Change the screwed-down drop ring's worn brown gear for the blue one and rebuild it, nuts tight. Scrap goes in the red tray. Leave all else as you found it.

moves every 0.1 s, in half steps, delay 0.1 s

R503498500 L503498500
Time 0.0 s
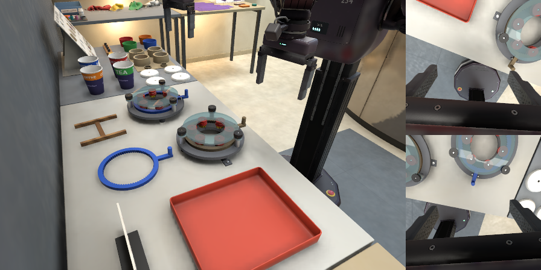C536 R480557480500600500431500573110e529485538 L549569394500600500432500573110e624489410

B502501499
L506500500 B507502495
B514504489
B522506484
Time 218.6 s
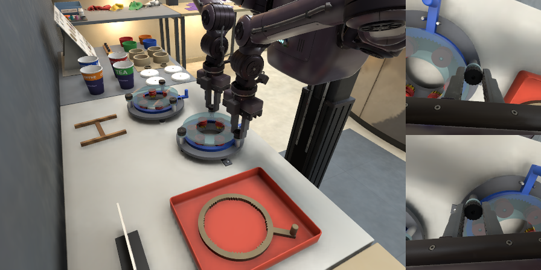C536 R510610442500600500563500422027e486513506 L528610404500600500553500415027e562508347

R500500500500610500500e500496497 L501502502500610500500e499478514
R498500501500610500500e503490497 L501502502500610500500
R500500503500610500500 L501502502500610500500
R500500503501610502500e499500498 L501502502500610500500
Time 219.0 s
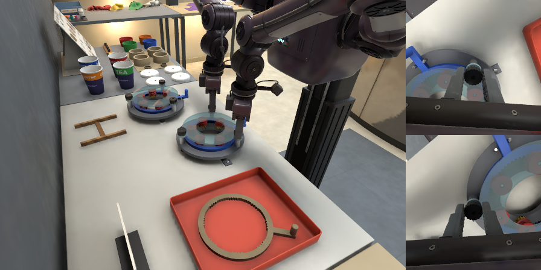C536 R510610442500600500485500401027e486513506 L528610404500600500473500404027e562503349

R500500503501610502500e502492493 L501500502500610500500
R500500503500610500500 L501500502500610500500
R500500503500610500500e499510498 L501500502498608501500
R500500503501610502500e502490493 L501500502498608501500
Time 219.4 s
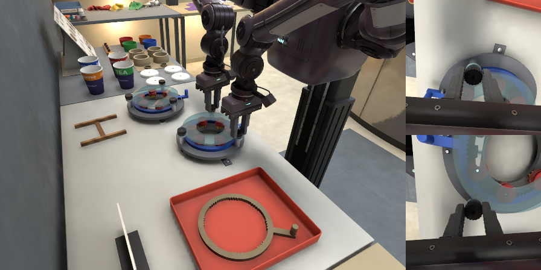C536 R509610442500600499416500445027e486514507 L528610403500600500410500456027e562499352

R500500503500610500500e503492495 L501500502498610501500
R500500503500608500500 L501500502498608501500
R500500503502608499500 L501500502498608501500e498478523
R500500503502610499500 L503500503498608501500
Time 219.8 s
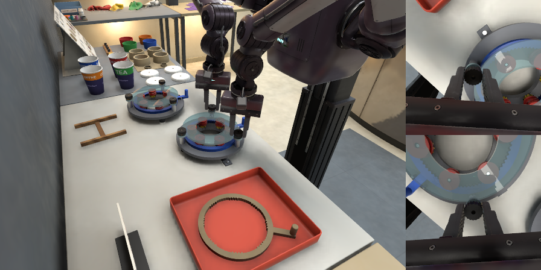C536 R509610442500600500403500526027e486513506 L528610403500600500407500537027e562495355

R501500502500602500500e497512500 L504500502500600500500
R501500502500562500500 L504500502500562500500
R501500502500520500500 L504500502500522500500
hold
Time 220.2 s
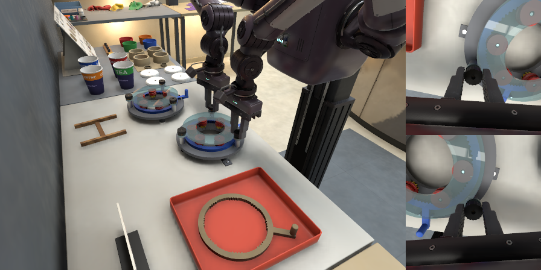C536 R509610442500600500434500575027e486516507 L528610403500600500444500583027e562490359

hold
R501500502500500500510 L504500502500498500510
L504500502500498500509
hold
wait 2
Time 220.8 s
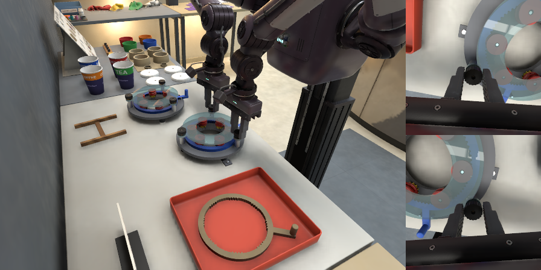C536 R509610442500600500435500576036e485516507 L528610403500600500444500583028e562490359

R503498500
R503498500500492500500 L500498500500492500500
R503498500500454500500 L500498500500454500500
R503498500500412500500 L501500502500412500500
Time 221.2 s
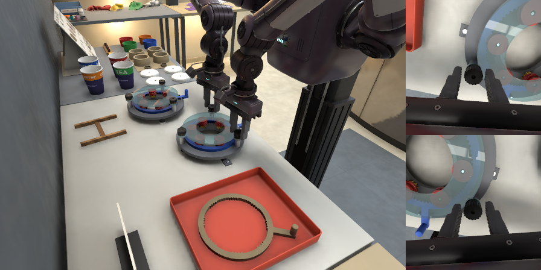C536 R509610442500600500429500570037e486516507 L528610404500600500438500579036e562491359

R503498500500394500500e505482493 L503500500500394500500e497520484
R503500500500392500500 L502498499498392501500
R501500502500392500500 L503498500498392501500
R501500502500392500500e506482495 L501500502501392502500
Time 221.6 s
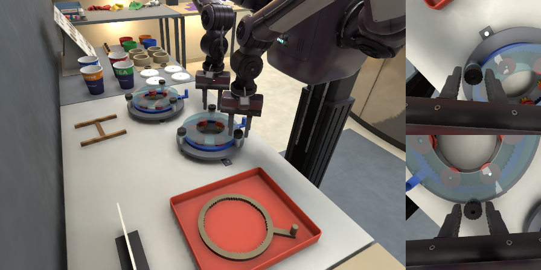C536 R509610442500600500400500498037e486513506 L528610403500600499401500510036e562495356

R501498502500392500500 L500500500501392502500
R503498500500392500500 L503498500500392500500e498518488
R503498500500392500500 L503498500500392500500
R503500500500392500500e506478492 L501500502500392500500
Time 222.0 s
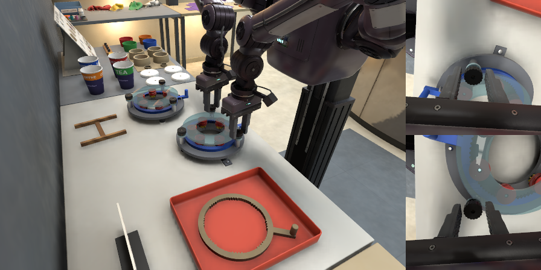C536 R509610442500600500434500425037e488509505 L528610403500600500426500433036e562500352

R501500502500392500500 L501500502500392500500
R501498502500392500500 L503498500500392500500e498518491
R503498500499392498500 L503498500500392500500
R503498500499392498500 L501500502498392501500
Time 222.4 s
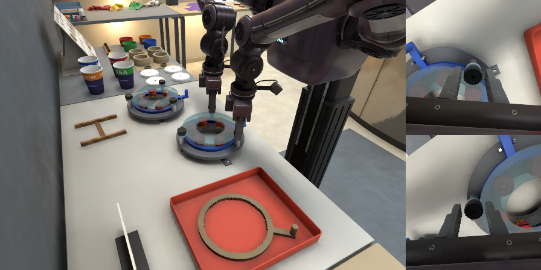C536 R509610442500600500512500401037e489505503 L528610403500600500500500400036e562504349

R501498502498392501500e511478491 L501500502498392501500e496520493
R500498500498392501500 L503500500500392500500
R501500502500392500500 L503498500500392500500
R503500500500392500500e512480490 L501498502500392500500e498516494
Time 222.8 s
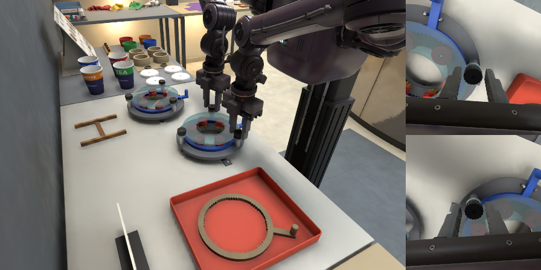C536 R509610442500600500582500442037e491500502 L528611403500600500574500433036e562509347

R500498500500392500500 L501500502500390500500
R501498502500392500500 L503500503500390500500
R503498500499392498500e512480490 L503498500500392500500e500516494
R501500502500390500500 L501498502500392500500e500496500
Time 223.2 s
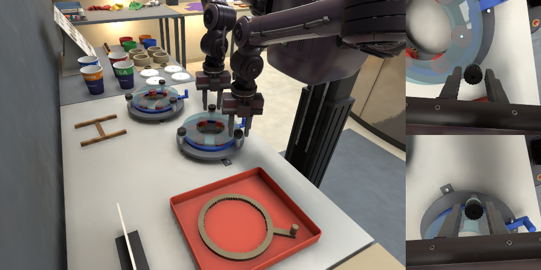C536 R509610442500600500598500522037e494496500 L528611404500600500599500511036e562513345

R501500502500390500500e500500497 L501500502500392500500e498490504
R503498500500392500500 L501500502500392500500
R501498502500394500500e497504500 L501498502500392500500e499514496
R501498502500392500500e497506503 L503498500500392500500
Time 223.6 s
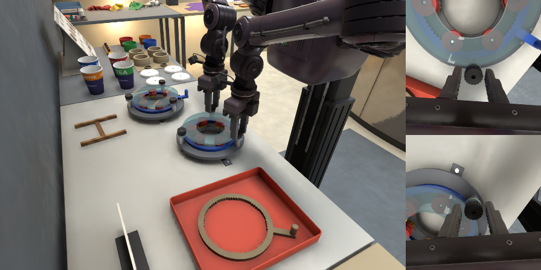C536 R509610442500600500549500587037e495493499 L528611404500600500559500581036e562513345

R503500500500392500500 L503500500500392500500e500496503
R501500502500400500500 L501500502500400500500e498490504
R501498502500438500500 L501498502500438500500
hold
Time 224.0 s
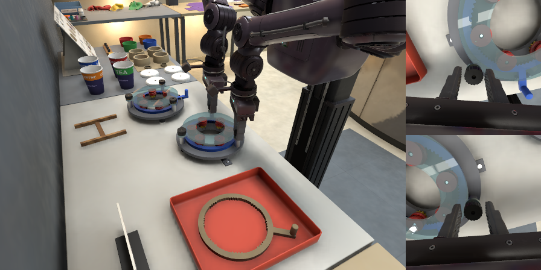C536 R509610442500600500475500597037e496492498 L528610404500600500487500599036e562513345

R501500502500498500500
R501500502500500500472 L501498502498500501473
hold
hold
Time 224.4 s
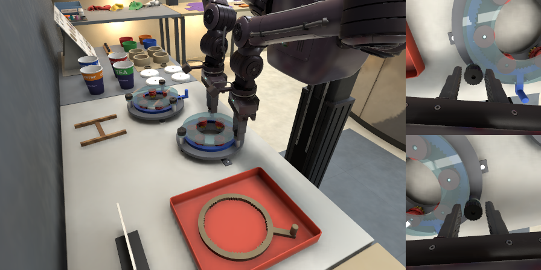C536 R509611442500600500471500596036e497491498 L528610404500600500483500598036e562514345

hold
hold
hold
R501498502500508500500 L503500500500508500500
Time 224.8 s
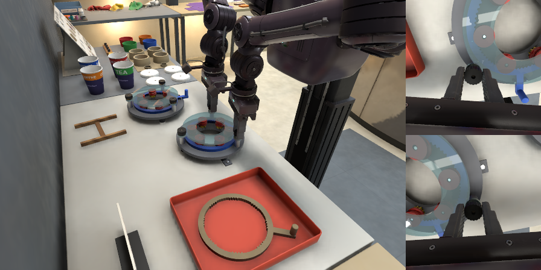C536 R509611442500600500471500596026e497491498 L528610404500600499483500599027e562514345

R501498502500546500500 L503500500500546500500
R501498502500588500500 L503500500500588500500e501486504
R501498502500606500500 L503500500500606500500
R501498502500608500500 L503500500500608500500e501482507
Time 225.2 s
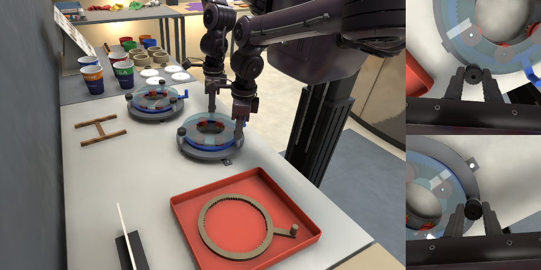C536 R509611442500600500516500599026e495494499 L528610404499600500528500596026e562512345

R503498500500608500500 L503500500500608500500
R503498500500608500500e490520506 L503500500500608500500
R503498500500608500500 L503500500499608498500
R502498499500608500500 L503500500499610498500e496480514
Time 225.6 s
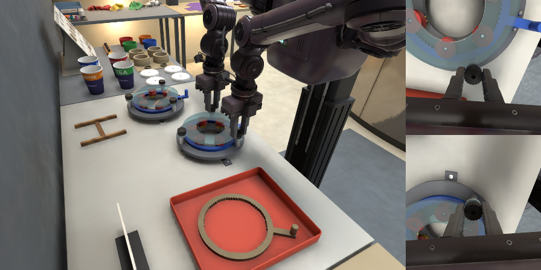C536 R509611442500600500584500554026e492499501 L528610404499600500590500544026e562508347

R502498499500608500500 L503500500500610500500
R502498499500608500500e491518505 L503500500500608500500e497480513
R500498500500610500500 L503500500499608498500
R500498500500610500500 L503500500500608500500
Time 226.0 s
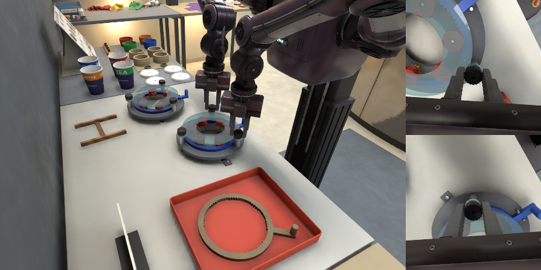C536 R509611442500600500597500474026e490503503 L528611404500600500592500462026e562504349

R500498500500608500500 L503500500500608500500e499482514
R500498500500608500500 L503500500497608500500
R500498500500608500500e494514502 L503500500498608501500e498478520
R500498500500608500500 L503500500500608500500
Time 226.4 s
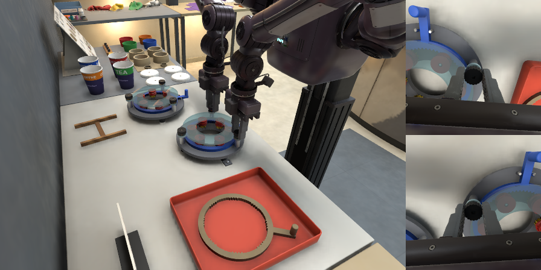C536 R510611442500600500545500411026e488508505 L528611404500600500534500406026e562499352

R498498501501608502500 L503500500498608501500
R498498501501608502500 L503500500498608501500e497478521
R498498501501608502500 L503500500499608498500
R498498501501608502500e496514501 L503500500497608500500e497498505
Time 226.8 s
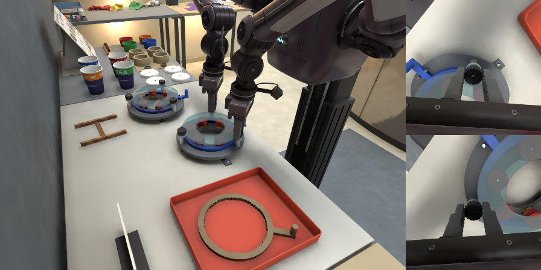C536 R510611442500600500464500407026e487512506 L528611404500600500453500412026e562494356

R498498501500610500500e503496497 L503500500498610501500
R500498503501610502500e503488497 L503500500500610500500e498496507
R500498503502608499500 L503500500498608501500e496506498
R500498503502608499500 L503500500498608501500
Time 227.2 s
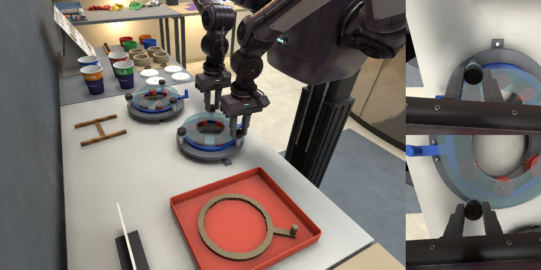C536 R509611442500600499407500464026e486513506 L528611404500600500403500476026e562493357

R500498503501608502500e502494496 L503500500498608501500e497506497
R500498503500608500500e505486496 L503500500498608501500
R500498503502608499500 L503500500500610500500
R501498504500602500500 L503500500500602500500
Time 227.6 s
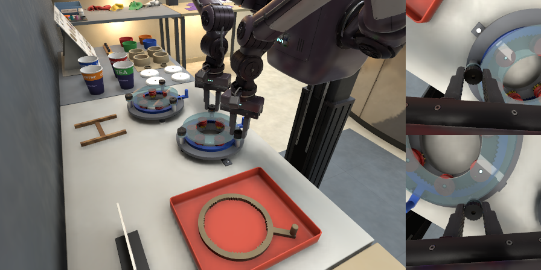C536 R509611442500600500411500545026e486513506 L528611404500600500417500556026e562493357

R503498503500562500500 L503500500500562500500
R503498503500520500500
hold
hold
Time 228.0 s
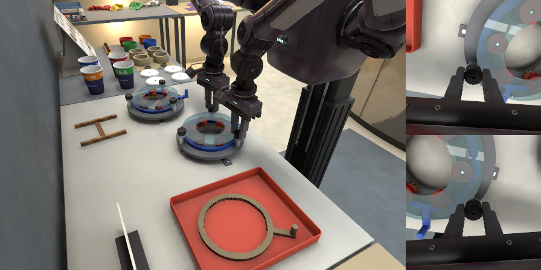C536 R509611442500600500435500576026e486515507 L528611404500600500444500583026e562490359

R503498503500498500510 L503500500500500500510
hold
hold
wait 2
R503498500500500500500
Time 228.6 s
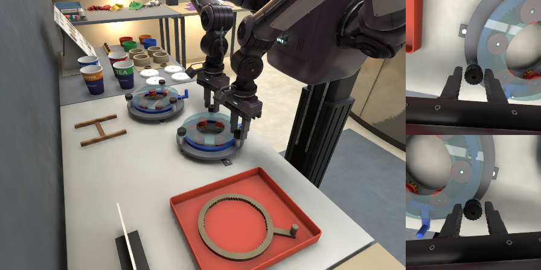C536 R509611442500600500435500576036e486515507 L528611403500600500444500583037e562490359

R503498500500492500500 L500498500500492500500
R503500500500452500500e503488495 L500498500500454500500
R503500500500412500500 L501498502500412500500
R502498499500396500500 L501498502498394501500
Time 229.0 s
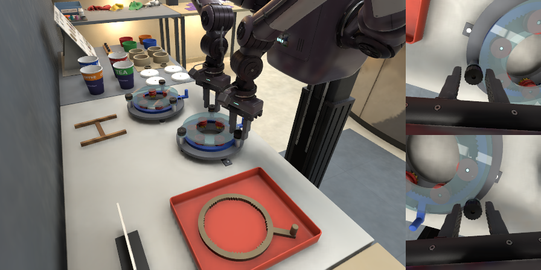C536 R509611442500600500418500557036e486514506 L528611404500600500425500567036e562491358

R501498502500392500500e506480495 L501500502498392501500
R501500502500392500500 L501500502501392502500
R503498500500392500500 L501498502501392502500
R503498500500392500500e506480492 L503498500500392500500e500520487
